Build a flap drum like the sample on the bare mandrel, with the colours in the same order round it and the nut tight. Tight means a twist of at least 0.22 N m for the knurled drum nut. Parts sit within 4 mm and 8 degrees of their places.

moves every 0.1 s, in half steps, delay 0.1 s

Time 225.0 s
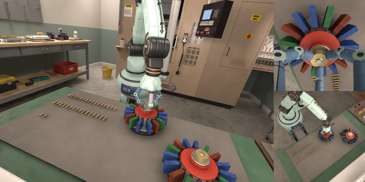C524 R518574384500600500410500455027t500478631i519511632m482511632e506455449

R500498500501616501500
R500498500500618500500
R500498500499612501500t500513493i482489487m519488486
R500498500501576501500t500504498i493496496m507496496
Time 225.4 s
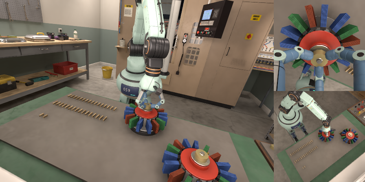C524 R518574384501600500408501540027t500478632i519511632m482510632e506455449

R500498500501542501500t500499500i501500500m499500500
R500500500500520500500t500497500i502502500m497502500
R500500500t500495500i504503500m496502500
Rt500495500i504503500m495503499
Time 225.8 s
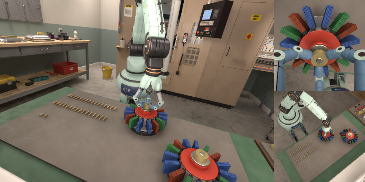C524 R518574384500600500424500565033t500475632i521512632m479512633e506455449

Rm496502500
R500500500500492500500m498501500
R500500500500452500500
R500500500500408500500
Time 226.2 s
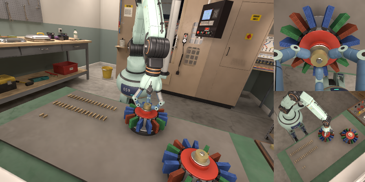C524 R518574384500600500420500560040t500472632i524514632m476514632e506455449

R500500500500388500500
R500500500500384500500
R500500500500386500500
R500500500501384499500
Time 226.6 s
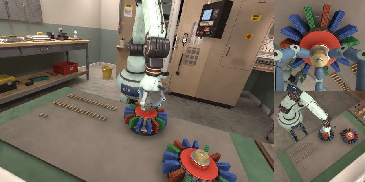C524 R518574384500600500402500482040t500471632i524514632m476514632e506455449

R500500500501384499500
R500500500500386500500
R500500500499384499500
R500500500500384497500
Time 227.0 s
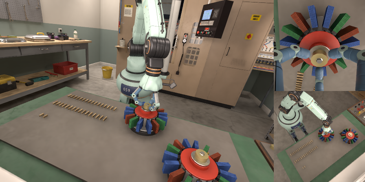C524 R518574384500600500449500414040t500471632i524514632m476514632e506455449

R500500500500382500500
R500500500500384500500
R500500500500384500500
R500500500500386500500
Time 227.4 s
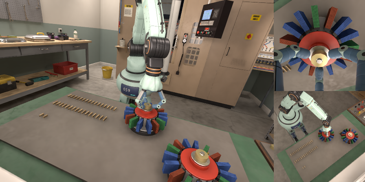C524 R518574384500600500544500410040t500471632i524514632m476514632e506455449

R500500500500386500500
R500500500500386500500
R500500500501384499500
R500500500501386499500
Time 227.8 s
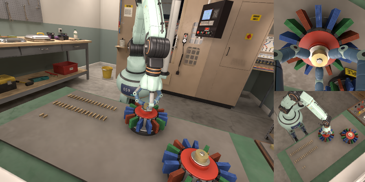C524 R518574384500600500593500464040t500471632i524514632m476514632e506455449

R500500500500384500500
R500500500499384499500
R500500500499386499500
R500500500500384500500
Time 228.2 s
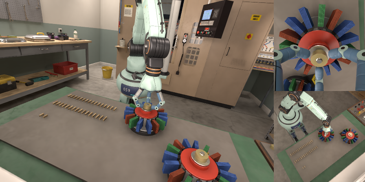C524 R518574384500600500588500548040t500471632i524514632m476514632e506455449

R500500500500386500500
R500500500500392500500t500506500i496498500m504498500
R500500500500420500500
R500500500500458500500i496498500m504498500
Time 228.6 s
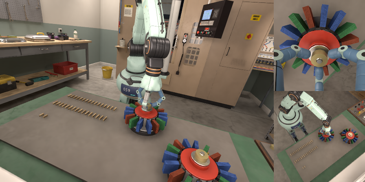C524 R518574384500600500526500597036t500474632i523513632m477513632e506455449

R500500500500480500500t500503500i496498500m504498500
Rt500497500i496497500m504498500
Rt500498500i500499500m501500500
Rt500506497i491494494m509495494
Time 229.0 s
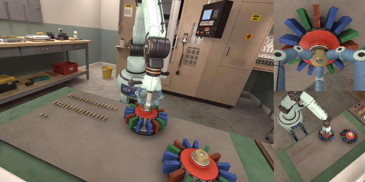C524 R518574384500600500513500599031t500475632i520511633m480511633e506455449

R500500500500510500500t500514492i482490486m518490486
R499500499500548500500t500519488i476486479m524486479
R499500499500590500500t500517490i477487481m523487481
R500500500500612500500
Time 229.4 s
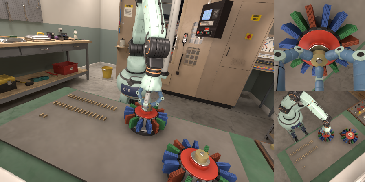C524 R518574384500600500536500593027t500478631i519511631m482511631e506455449

R500500500500616500500t500516490
R500500500500616500500
R500500500500616500500
R500500500501614501500
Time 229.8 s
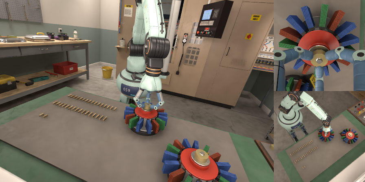C524 R519574384500600500594500534027t500478631i519511631m482511631e506455449

R500500500501616501500
R499500501500614500500
R499500501500616500500
R500500500500614500500
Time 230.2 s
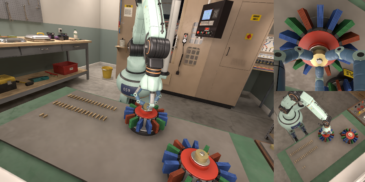C524 R518574384500600500587500450027t500478631i519511631m482511631e506455449

R500500500500618500500
R499500501500618500500
R499500501500616500500
R500500500500616500500
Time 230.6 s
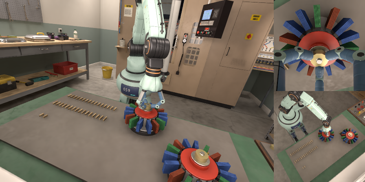C524 R518574384500600500518500402027t500478631i519511631m482511631e506455449

R500500500500616500500
R500500500501616501500
R500500500501616501500
R500500500499616501500
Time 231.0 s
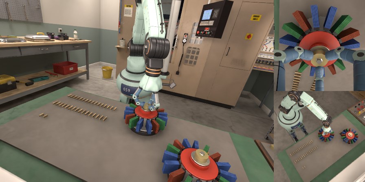C524 R518574384500600500437500422027t500478631i519511631m482511631e506455449

R500500500499614501500
R500500500500614500500
R500500500501616501500
R500500500501616501500
